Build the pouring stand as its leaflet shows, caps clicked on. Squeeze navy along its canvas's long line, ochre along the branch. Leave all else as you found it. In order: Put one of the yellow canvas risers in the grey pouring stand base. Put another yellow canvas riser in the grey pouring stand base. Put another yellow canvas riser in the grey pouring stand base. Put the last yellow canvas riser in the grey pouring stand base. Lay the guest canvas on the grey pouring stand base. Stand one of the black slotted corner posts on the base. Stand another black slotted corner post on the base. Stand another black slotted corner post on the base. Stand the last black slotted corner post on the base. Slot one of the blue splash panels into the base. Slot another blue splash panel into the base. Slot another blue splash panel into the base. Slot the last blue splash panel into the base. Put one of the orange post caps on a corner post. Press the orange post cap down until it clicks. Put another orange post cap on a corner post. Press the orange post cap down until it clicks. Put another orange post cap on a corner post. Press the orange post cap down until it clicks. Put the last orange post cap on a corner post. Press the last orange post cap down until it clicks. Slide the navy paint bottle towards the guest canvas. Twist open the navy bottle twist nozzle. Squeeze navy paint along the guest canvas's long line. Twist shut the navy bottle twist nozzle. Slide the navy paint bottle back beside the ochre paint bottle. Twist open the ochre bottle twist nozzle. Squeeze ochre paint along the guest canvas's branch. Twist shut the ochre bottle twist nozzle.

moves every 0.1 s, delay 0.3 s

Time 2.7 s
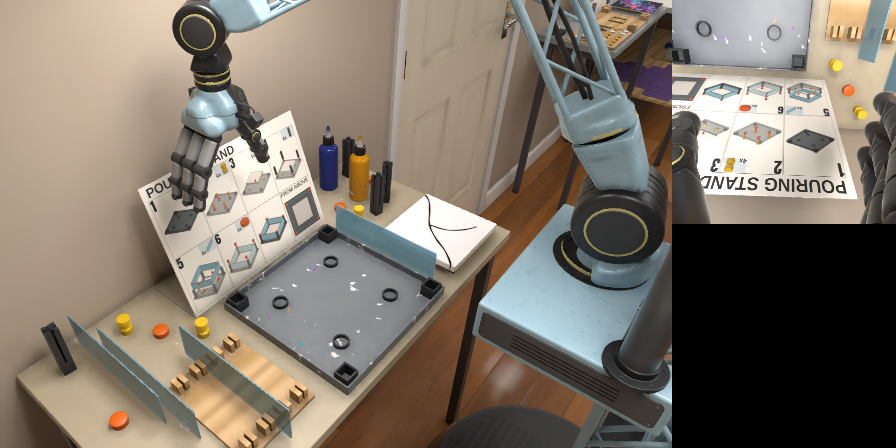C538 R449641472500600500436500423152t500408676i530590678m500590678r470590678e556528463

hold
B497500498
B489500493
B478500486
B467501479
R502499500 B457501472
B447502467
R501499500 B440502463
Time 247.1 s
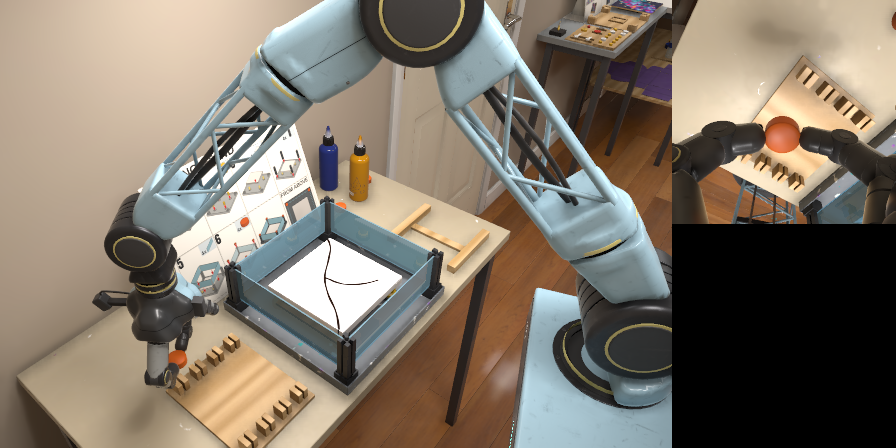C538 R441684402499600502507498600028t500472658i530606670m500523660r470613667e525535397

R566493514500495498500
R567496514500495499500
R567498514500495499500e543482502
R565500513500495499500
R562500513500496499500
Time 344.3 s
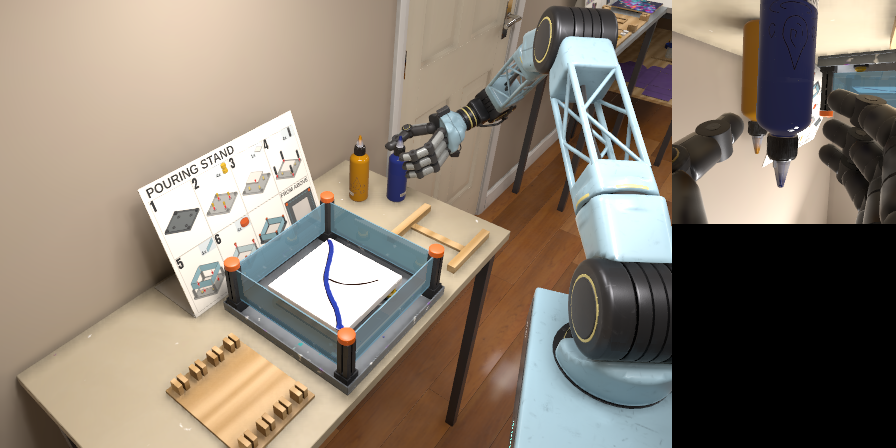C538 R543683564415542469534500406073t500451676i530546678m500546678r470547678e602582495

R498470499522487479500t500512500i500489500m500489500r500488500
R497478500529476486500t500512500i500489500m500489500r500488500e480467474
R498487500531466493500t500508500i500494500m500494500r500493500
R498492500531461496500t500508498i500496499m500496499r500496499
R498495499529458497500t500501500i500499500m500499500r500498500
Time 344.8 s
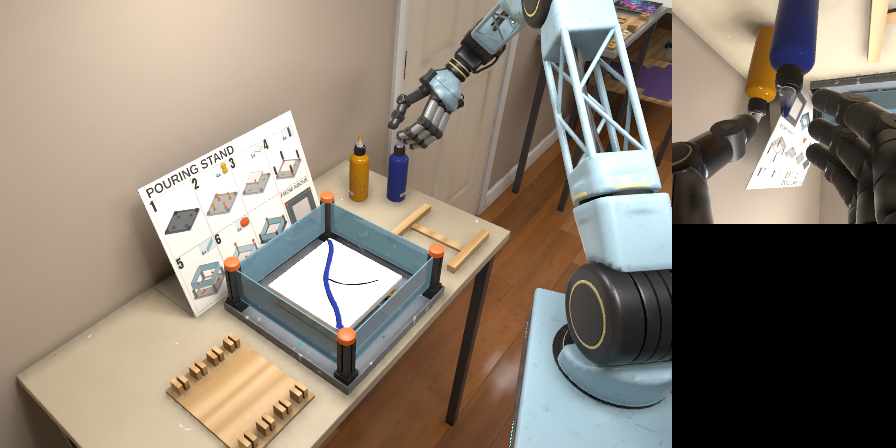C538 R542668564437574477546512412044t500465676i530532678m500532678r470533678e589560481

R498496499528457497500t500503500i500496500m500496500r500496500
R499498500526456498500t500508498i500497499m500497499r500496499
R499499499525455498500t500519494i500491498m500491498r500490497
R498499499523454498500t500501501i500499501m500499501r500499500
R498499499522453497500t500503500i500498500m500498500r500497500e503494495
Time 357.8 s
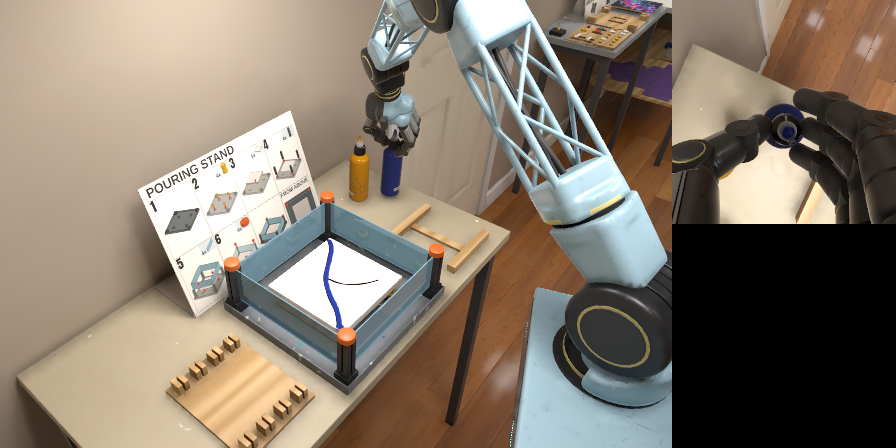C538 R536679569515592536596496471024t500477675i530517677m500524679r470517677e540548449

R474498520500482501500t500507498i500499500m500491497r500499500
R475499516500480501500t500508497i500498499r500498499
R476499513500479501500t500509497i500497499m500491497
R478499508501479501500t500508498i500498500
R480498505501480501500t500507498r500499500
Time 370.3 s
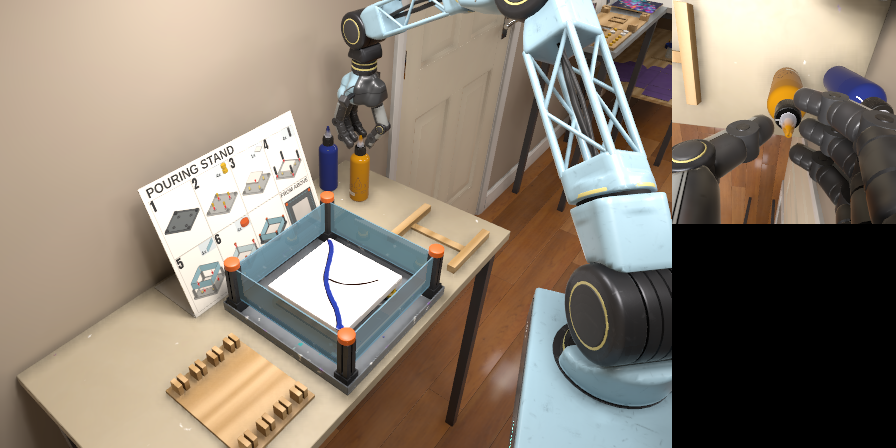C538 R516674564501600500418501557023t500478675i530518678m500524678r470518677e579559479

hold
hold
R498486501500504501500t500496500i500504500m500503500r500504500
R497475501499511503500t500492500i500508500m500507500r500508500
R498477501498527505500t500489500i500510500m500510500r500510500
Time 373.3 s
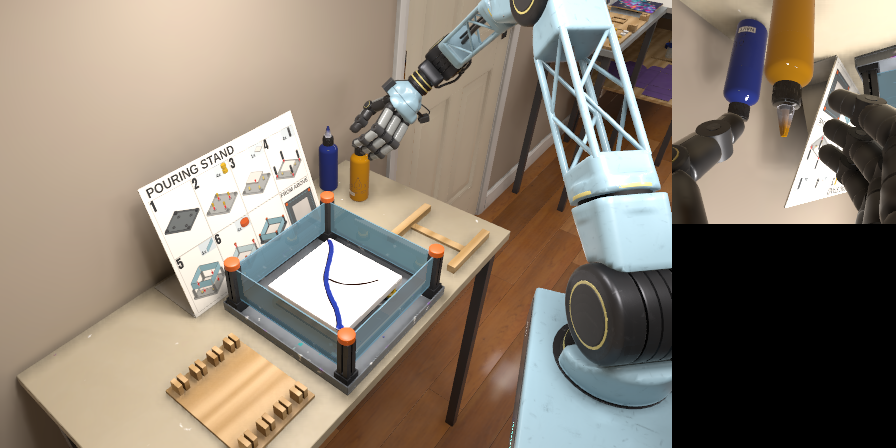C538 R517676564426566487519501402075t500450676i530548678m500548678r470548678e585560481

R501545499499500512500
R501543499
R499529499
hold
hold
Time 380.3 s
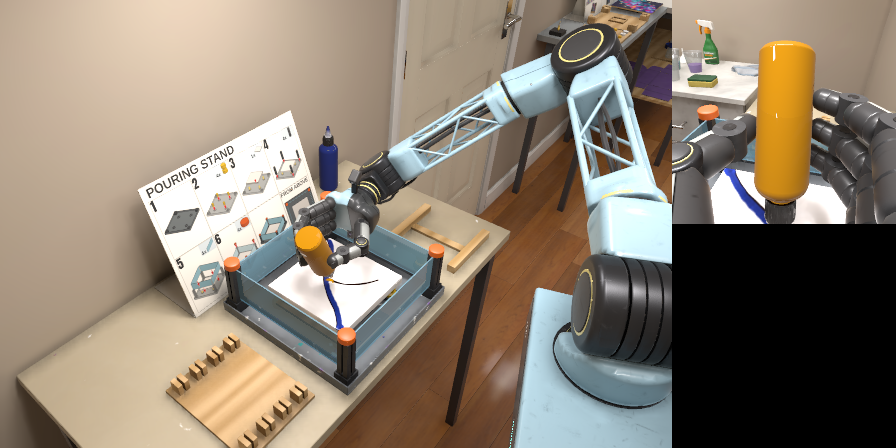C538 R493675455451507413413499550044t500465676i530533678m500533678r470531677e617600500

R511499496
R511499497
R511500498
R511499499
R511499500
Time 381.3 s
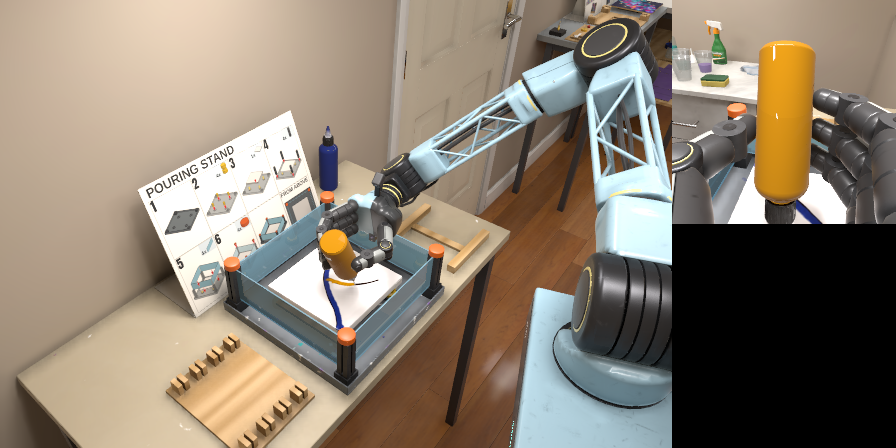C538 R504674452450507413413499550044t500465676i530533678m500533678r470531677e626597497

R511499502
R511499503
R511499503
R511500503
R511500504
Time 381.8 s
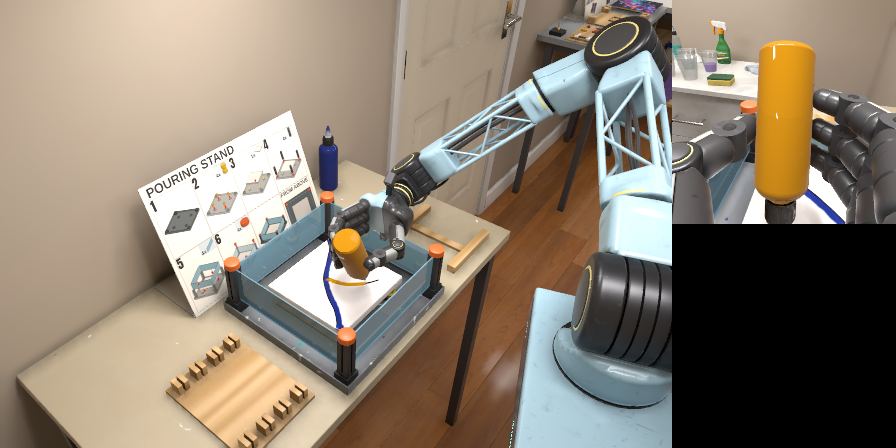C538 R510674453451507413413499549044t500465676i530533678m500533678r470531677e630595496

R511500504
R510499505
R506499503
hold
hold
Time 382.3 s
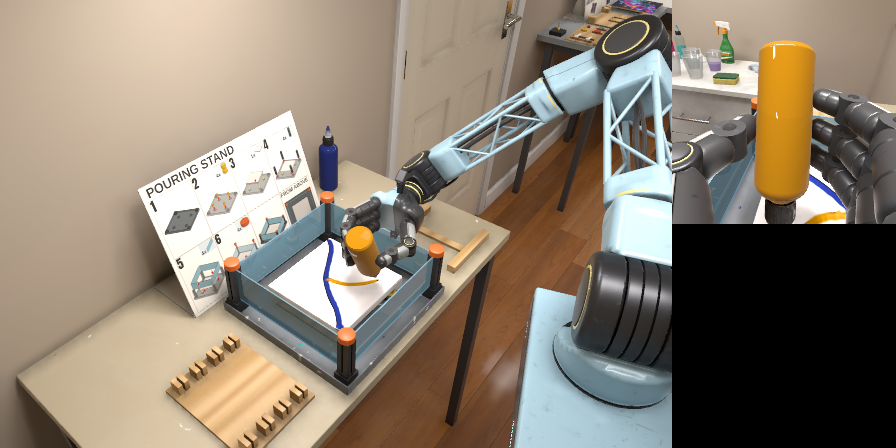C538 R515675455451507413413499550044t500465676i530533678m500533678r470531677e634594494

R500495500t500510498i500493499m500494499r500496500
R500488500500500499500t500509498i500494499r500497500
R500477500497500494500t500508498m500495499
R500470500493501487500i500495499
R500471506488503480500t500507498r500497499
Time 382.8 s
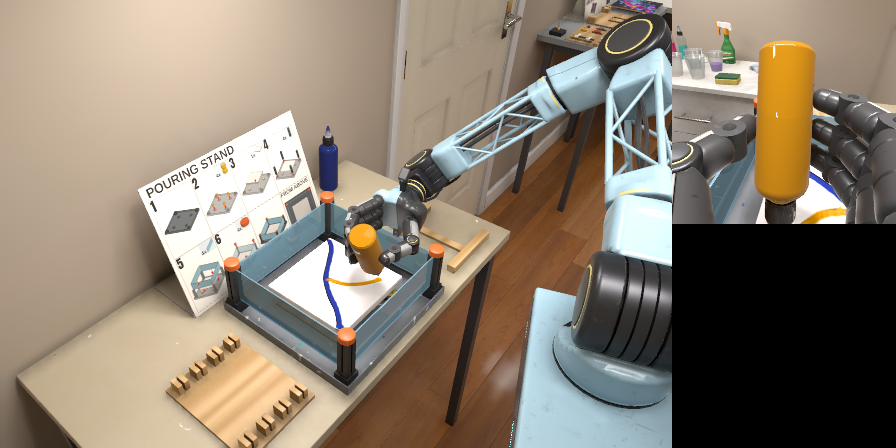C538 R516672456451507413413500550045t500465676i530533678m500533678r470531678e635592493

R500477513485506474500m500496499
R501483525482509469500
R501488535480512465500i500496499r500498499e484468486
R501494543478514463500t500507499e483474489
R502498547476516462500e482479491
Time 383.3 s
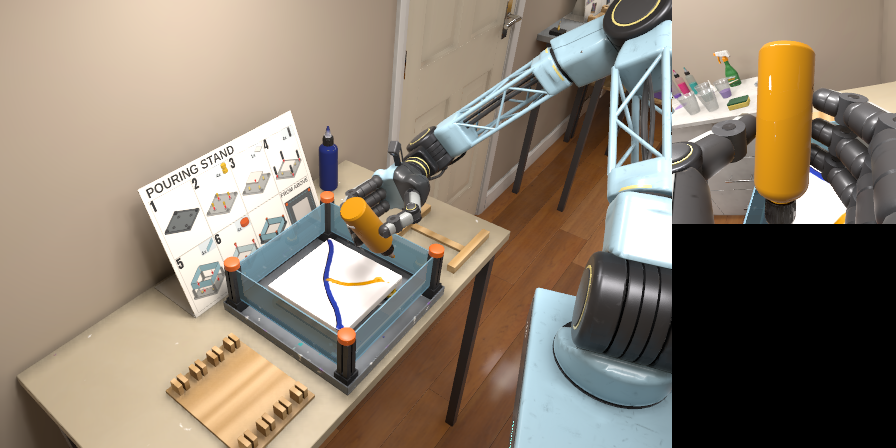C538 R516661460448508415422535552045t500465676i530533678m500533678r470531678e630578488

R502499549475517463500
R501499550474518465500
R501499550473519467500
R501500550473519468500
R501499549472520470500
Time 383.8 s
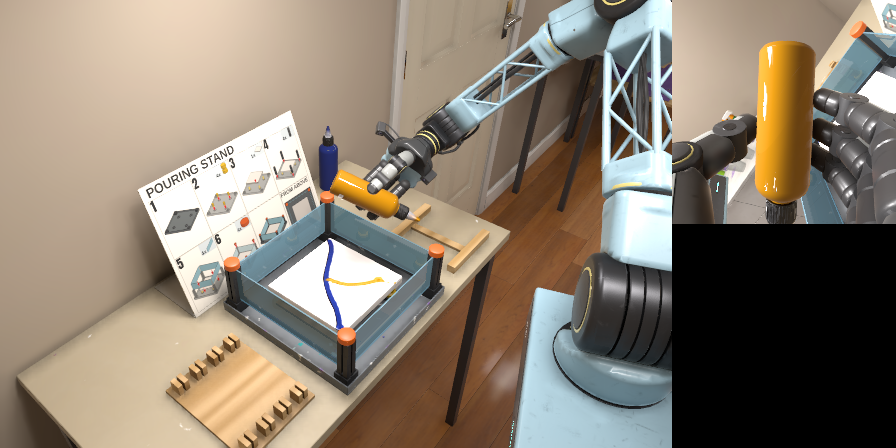C538 R517659483434515426478590538045t500465676i530534678m500534678r470532678e621564482

R500499548472520472500t500506499i500495499
R500500549472521474500
R500500549471521476500r500497500
R501500549471521477500
R501500549471522479500e491502502
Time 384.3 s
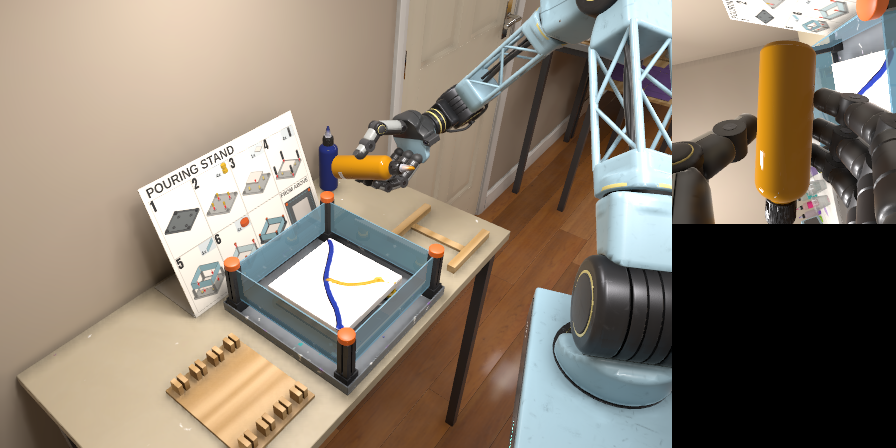C538 R517659509421522442535593487045t500465676i530534678m500534678r470532677e612559480

R500500547472522481500
R501503543474521484500
R500509540476519486500
R500518537478517488500
R500527536479517489500
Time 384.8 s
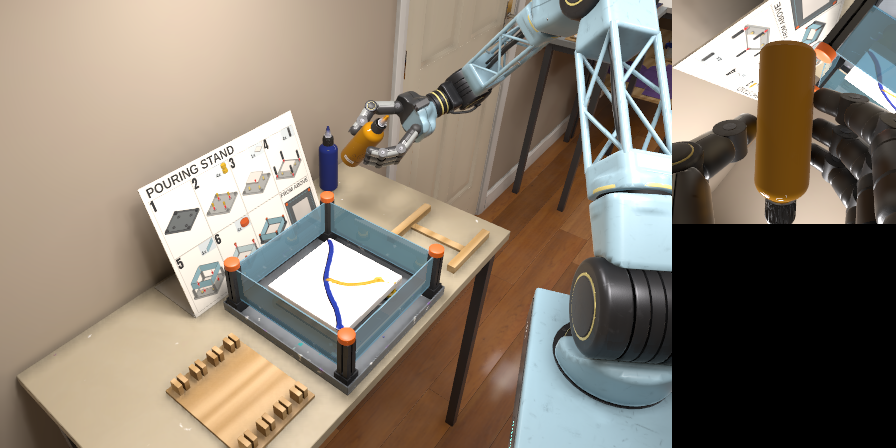C538 R517659536412530462548550428045t500465676i530534678m500534678r470531678e605560482

R500535536480517490500
R500540534482516492500
R500543531486514494500
R500545526491511495500
R500545520496508497500
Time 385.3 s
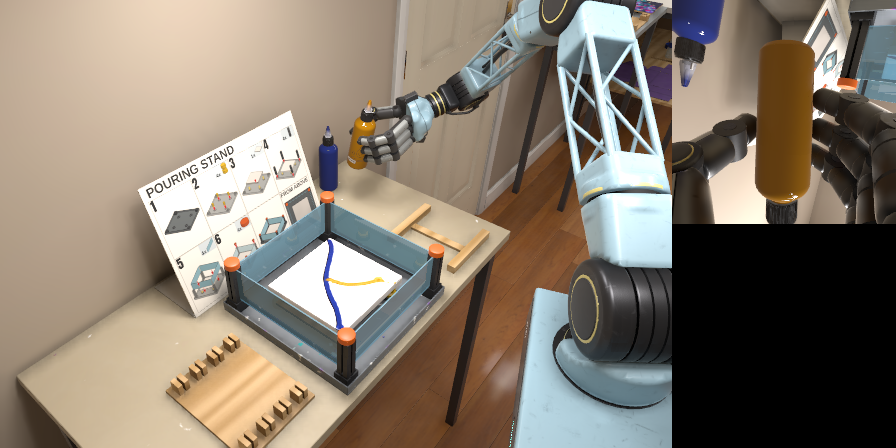C538 R517671553410535474532513406045t500465676i530533678m500534678r470531678e601568487

R500544512499505498500
R501542505
R500533500
R500523500
R500514500
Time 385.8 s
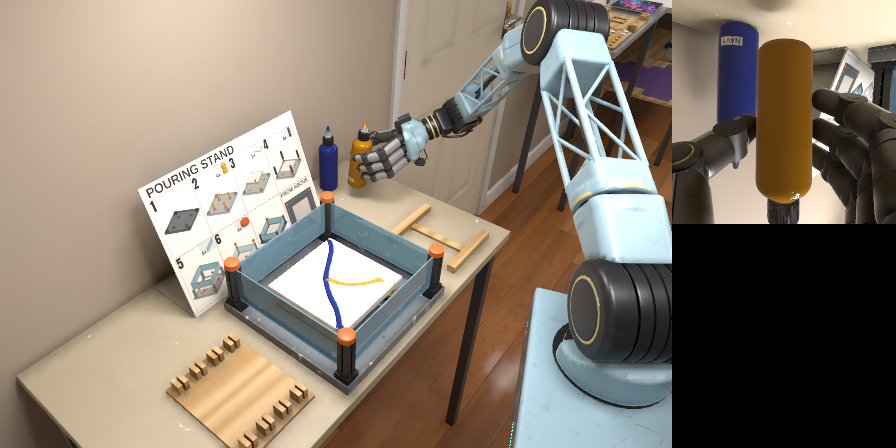C538 R517695564409538483519499402045t500465676i530533678m500534678r470531678e598586497

R500510499
R500506499
hold
hold
hold
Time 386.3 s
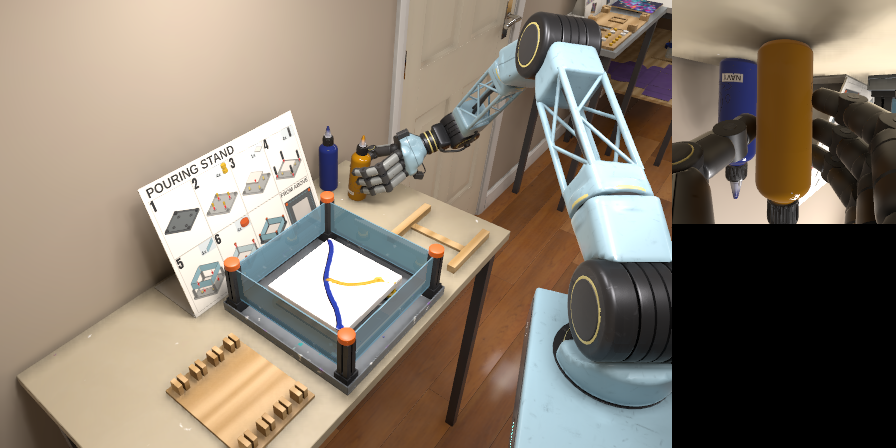C538 R517701564409538483518500402045t500465676i530533678m500534678r470530678e598591498

R501503499t500506498
R501502499t500503499i500498500m500498500r500499500
R501500499t500501500i500501500m500501500r500501500
Rt500499500
Ri500501500m500501500r500501500
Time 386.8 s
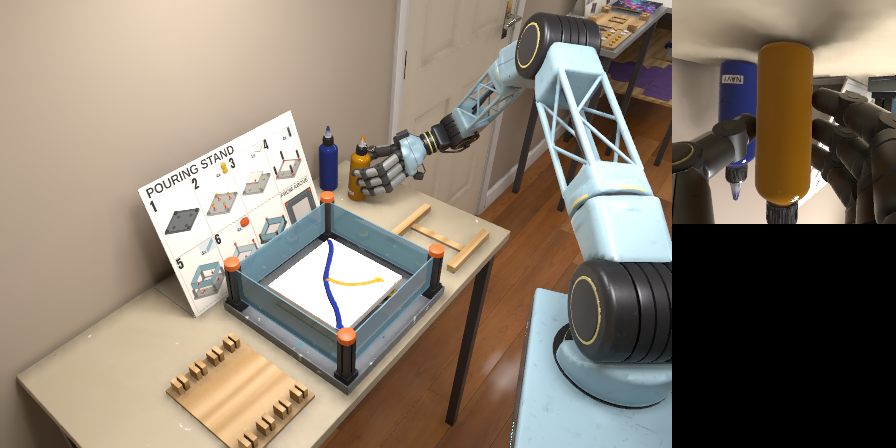C538 R517702564409538483518500402045t500465676i530533678m500533678r470530678e598592499

Rt500499500i500501500m500501500r500501500
Rt500498500i500502500m500502500r500502500
R500499500t500495500i500505500m500505500r500506500
Rt500491500i500508500m500508500r500510500
Rt500487500i500510500m500510500r500512500
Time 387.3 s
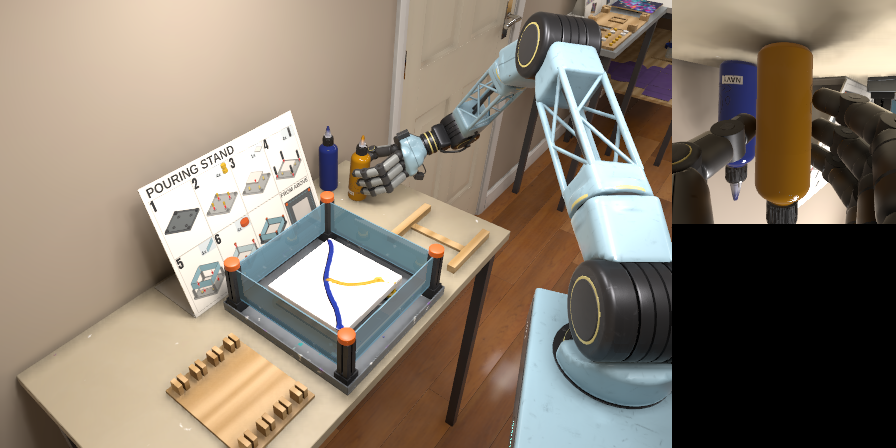C538 R517702564409538483518500402049t500463676i530534678m500535678r470532678e598591498

Ri500510500m500510500r500511500
Rt500494500m500506500
Rr500504500
hold
hold
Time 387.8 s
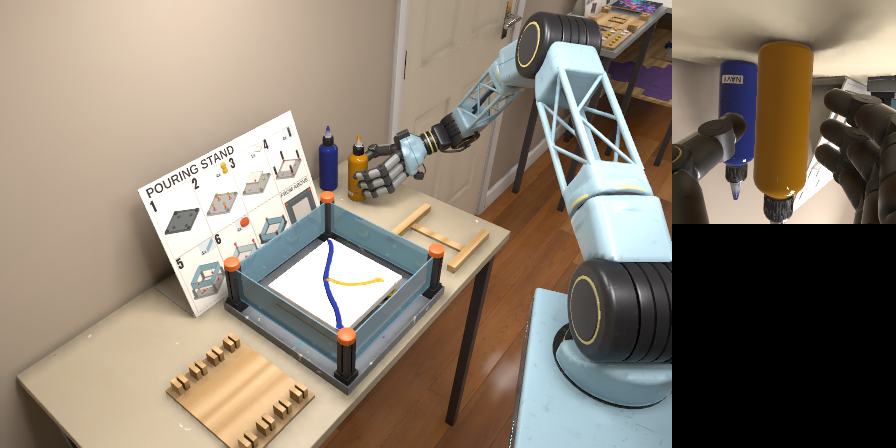C538 R517702564409538483518500402074t500450676i530547678m500547678r470547678e598591498

hold
hold
R499483500
R499467500500500499500
R499455500501500496500
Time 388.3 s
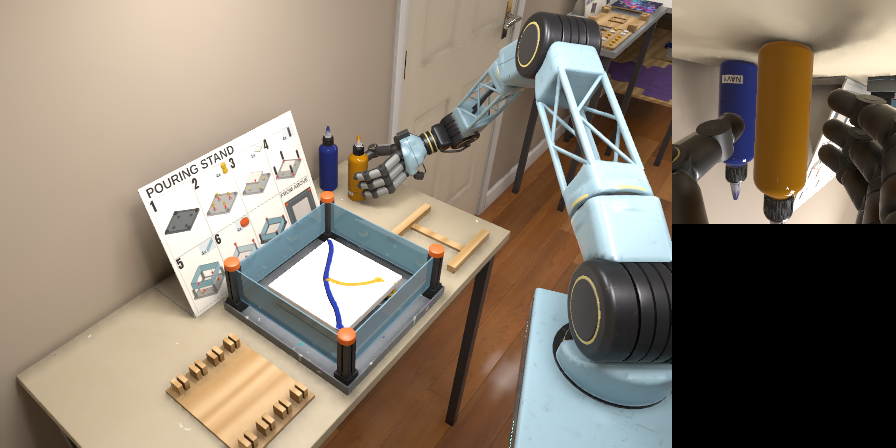C538 R517702564409538483518500402075t500450676i530548678m500548678r470548678e598591498

R499456499502500492500t500502500i500498500m500498500r500498500
R498456500503500484500t500505500i500495500m500495500r500495500e486450474
R498456499504499478500t500509500i500491500m500491500r500491500
R497458499508497474500t500511500i500489500m500489500r500489500
R497465499512493473500t500512500i500489500m500489500r500489500
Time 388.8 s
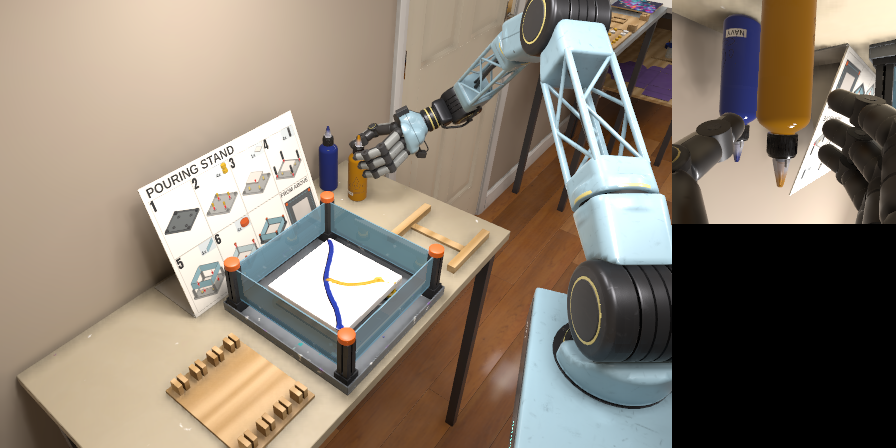C538 R517683565414548485518500402072t500451676i530546678m500546678r470546678e595573490

R497473500520483479500t500512500i500489500m500489500r500489500
R498481500526472485500t500512500i500488500m500489500r500489500
R499490501529464490500t500502500i500499500m500499500r500499500
R498493501528460492500t500509498i500495499m500495499r500496499
R498496499527458493500t500503500i500498500m500498500r500498500
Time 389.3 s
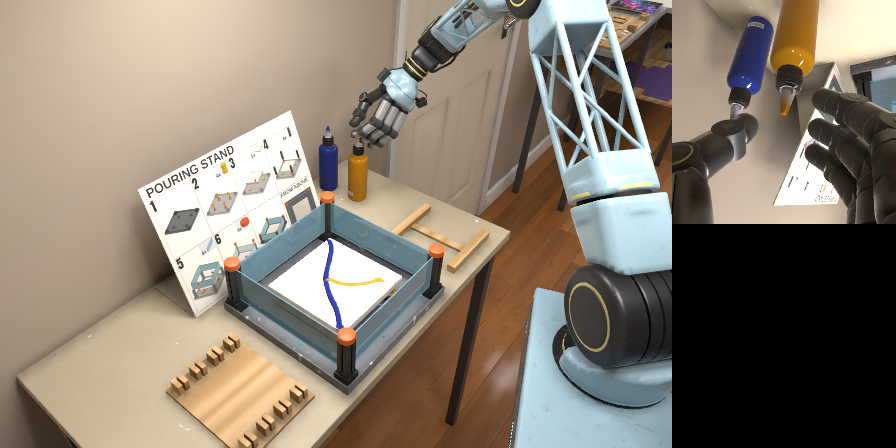C538 R517668564438578488535514407043t500465676i530532678m500532678r470532678e581555476

R498497500526458494500t500505500i500495500m500495500r500495500
R499498500524457494500i500496500m500496500r500496500e500498497
R499498500522456494500t500510497i500495499m500495499r500495499
R499499500520455495500t500501500i500499500m500499500r500499500
R498500499519454495500r500499500
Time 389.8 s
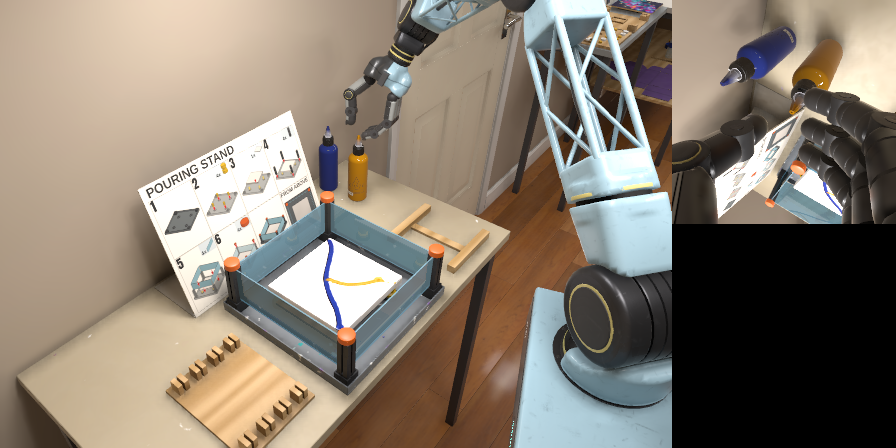C538 R516665565458590492589539477029t500473676i530525678m500525678r470525678e577551472

R499500499518453495500
R499499499517453495500
R499499500515453495500e502502503
R499500500514452494500
R499500500512451494500
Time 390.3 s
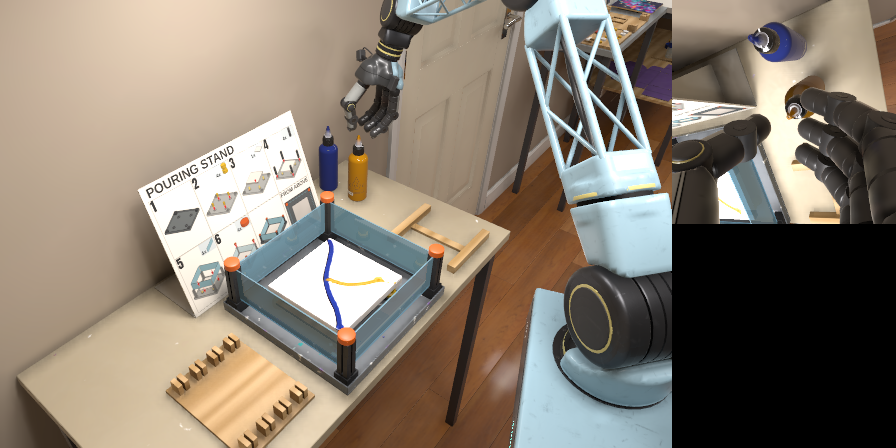C538 R516665565471595494579528554025t500475676i530523678m500524678r470523678e577551472

R499500499511451494500
R499500499510451494500e503504505
R499500499508451494500
R499500500507451494500
R498500500506451494500
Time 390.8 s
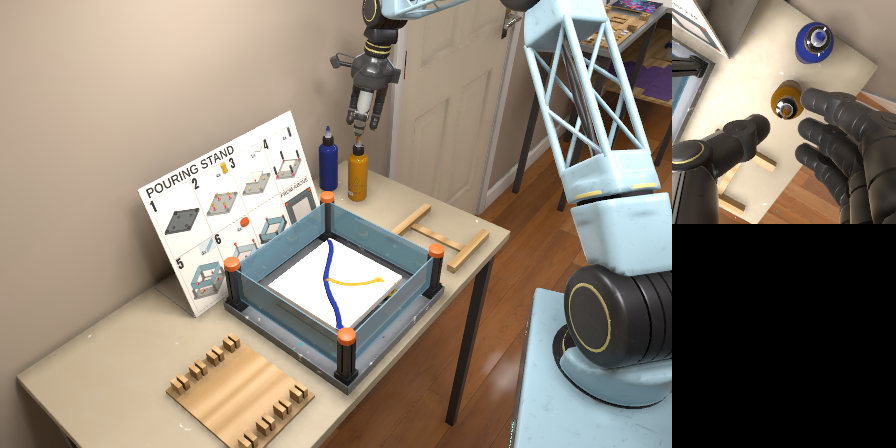C538 R516665565486599497501503600026t500475676i530523678m500524678r470523678e578553473

R499500499505450493500
R500500499503453493500
R499500500502470495500
hold
hold
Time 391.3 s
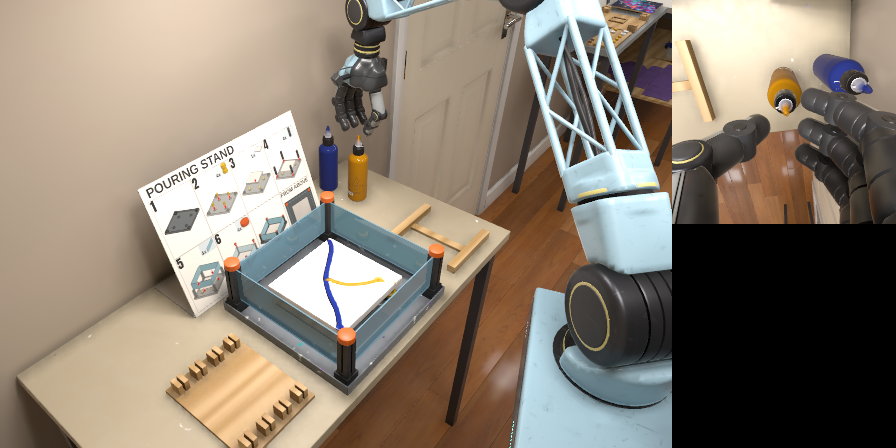C538 R516665565499600500424499565026t500475676i530523678m500524678r470523678e578555476

R500499500500500500500
R500500500
hold
R500502499
R499512499
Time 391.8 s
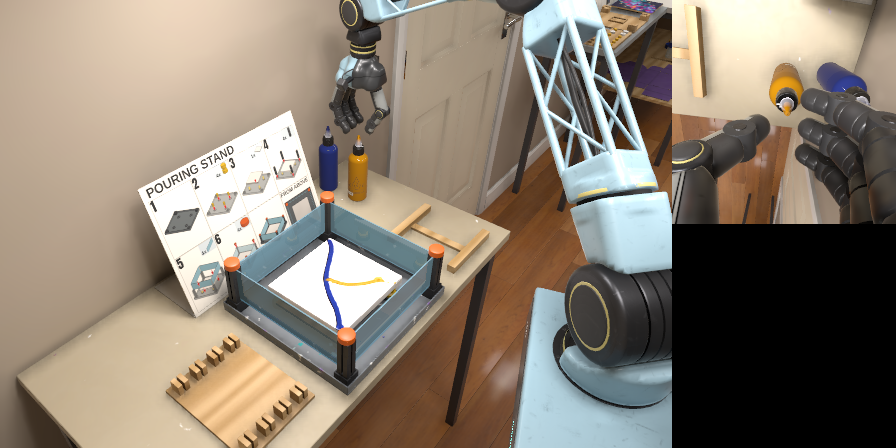C538 R515665565501600500417500556026t500475676i530523678m500524678r470523678e578556476

R499522498e502509507
R499524499e502510508
R500519500e501507506
R500510499e499503503
Re500501501
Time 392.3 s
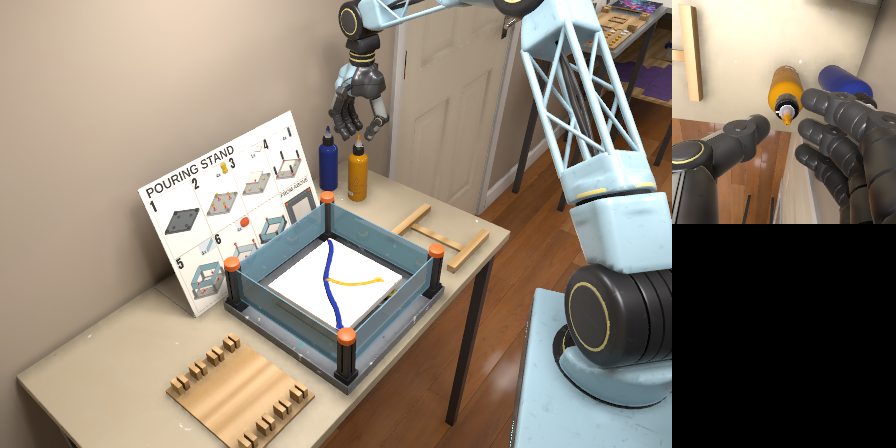C538 R515671564501600500417500556026t500475676i530523678m500524678r470523678e578557477

hold
Rt500502500i500498500m500498500r500499500
Rt500505500i500495500m500495500r500496500
hold
Rt500505500i500495500m500495500r500496500
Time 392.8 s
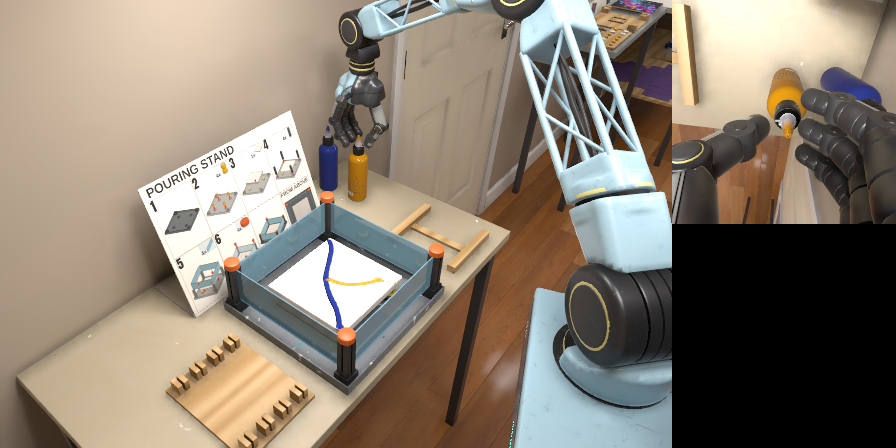C538 R515674564501600500417500556025t500475676i530523678m500523678r470523678e578559479

Rt500505500i500495500m500495500r500496500
Rt500505500i500495500m500495500r500496500
Rt500505500i500495500m500495500r500496500
Rt500505500i500495500m500498500r500496500
Rt500500499i500495500m500500499r500496500
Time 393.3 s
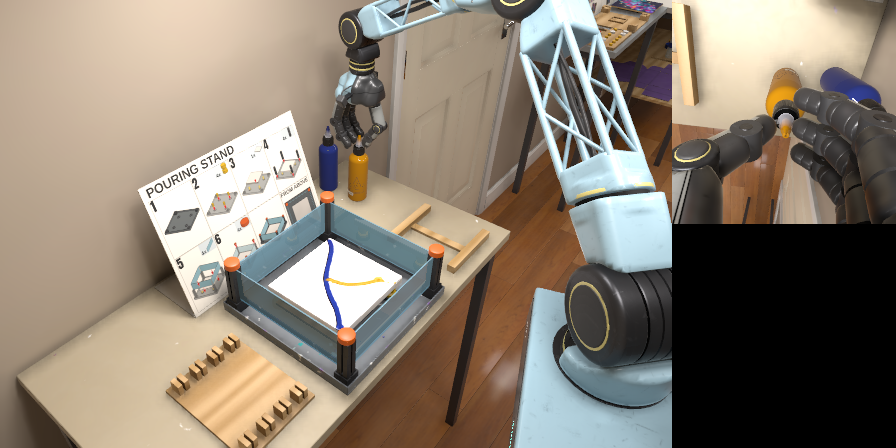C538 R515674564501600500417500556013t500481676i530516678m500517678r470518678e578559479

Rt500499500i500495500m500500499r500496500
Ri500495500r500496501
Rr500496500
Rr500495500
Rt500507497i500497498m500496499r500497498
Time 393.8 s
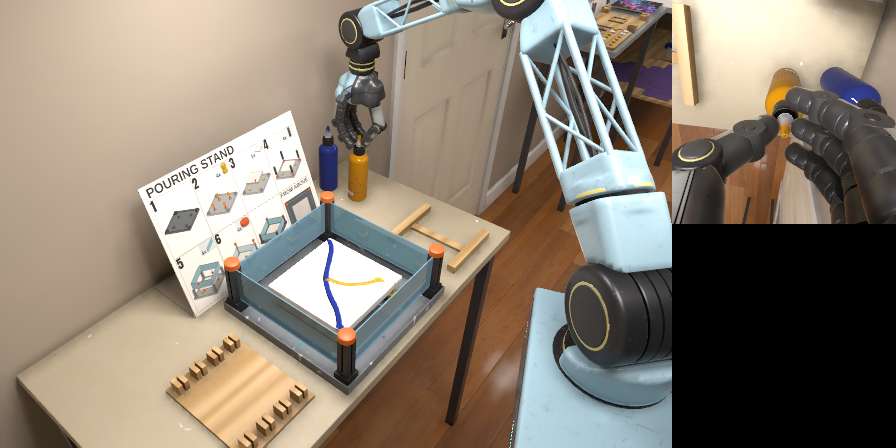C538 R515674564500600500417500556010t500483676i530508678m500517678r470512678e578559479

Rt500514494i500494497m500493498r500495497
Rt500519491i500492496m500490496r500493496
Rt500516493m500489496
Rt500513494i500496498m500486495
Rm500484495
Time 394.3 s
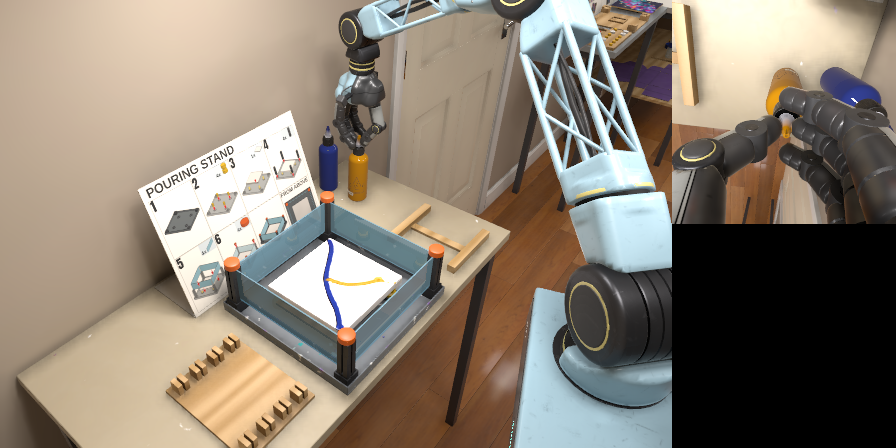C538 R515674564500600500417500556007t500487674i530503676m500517678r470505676e578559479

Ri500498500m500483494
hold
R500500500
R501503499t500512495r500499500
R502506499499502500500
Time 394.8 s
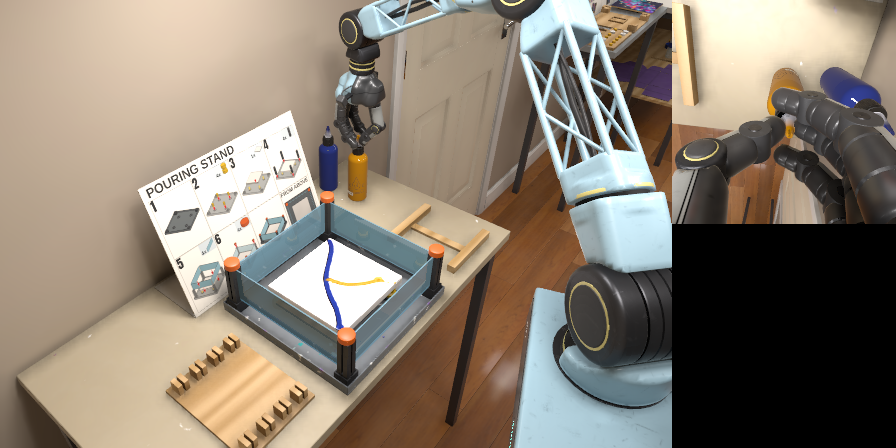C538 R515674564500600500417500556006t500490674i530497674m500519679r470501674e578559479

R501506499499511500500
R500506499499523500500
R499506498500535500500
R498505498500544500500
R498505498499548499500
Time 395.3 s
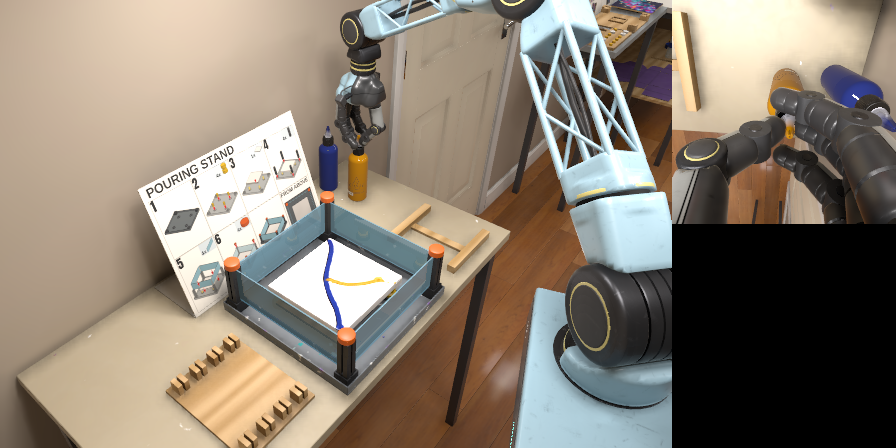C538 R515675564500600500427500568006t500490674i530497674m500519678r470500674e577559478

R498505499499548499500
R498505500499548500500t500511495m500482493
R498505500499549500500e484500495
R498505500499549500500e484501495
R497505500499548499500e482502495
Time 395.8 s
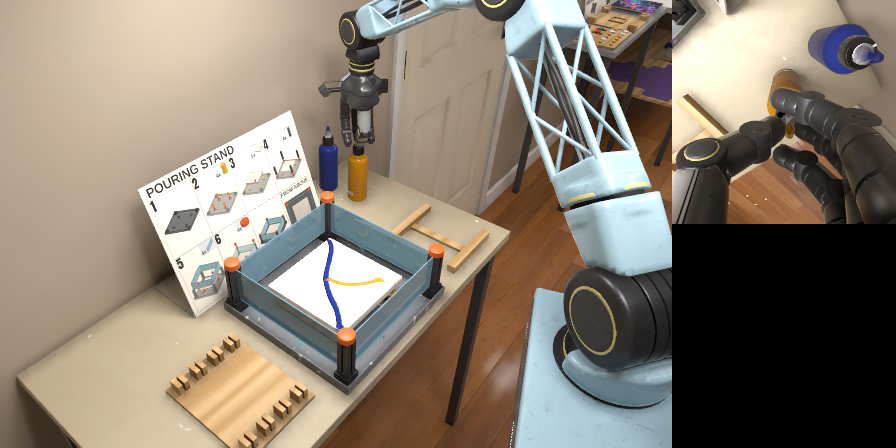C538 R515675564500600500490500600006t500490674i530497674m500519678r470500674e570556474

R497505500500549499500e481502494
R498505501500550499500
R498505501499551500500
R498505502499551500500
R499505502500551500500
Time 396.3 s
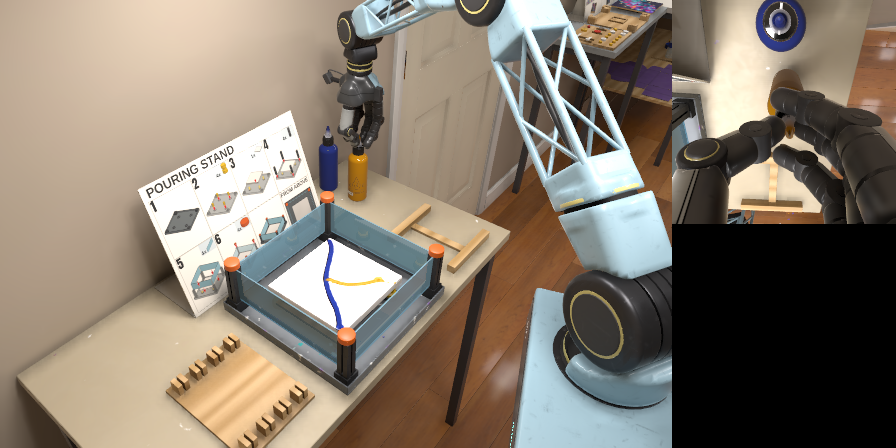C538 R514675564500600500575499566006t500490674i530497674m500519678r470500674e560556470

R499505502500551500500
R500505502500551500500
R500505502499551500500e485505496
R500505501500545500500t500510496m500481493e488504497
R500505502500537500500
